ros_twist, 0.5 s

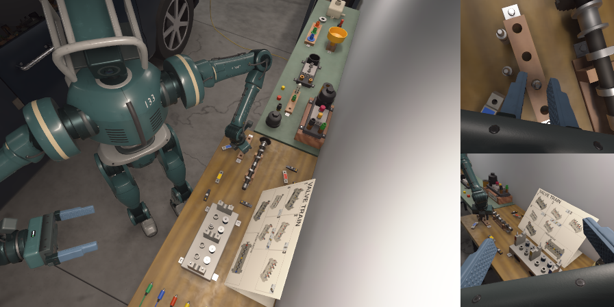R 380 -218 1251, 20 96 -18, 92 -12 38, 110. L 194 436 855, -2 42 -91, 100 4 -1, 27. Base. Camera 687 -89 1903, -40 36 -84, 55 83 9

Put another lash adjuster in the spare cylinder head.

right_twist: {linear: {x: 0.000, y: 0.000, z: 0.000}, angular: {x: 0.00, y: 0.00, z: 0.00}}
right_gripper: {position: 0.110}
left_twist: {linear: {x: 0.000, y: 0.000, z: 0.000}, angular: {x: 0.00, y: 0.00, z: 0.00}}
left_gripper: {position: 0.000}
cmd_vel: {linear: {x: 0.000, y: 0.000}, angular: {z: 0.000}}
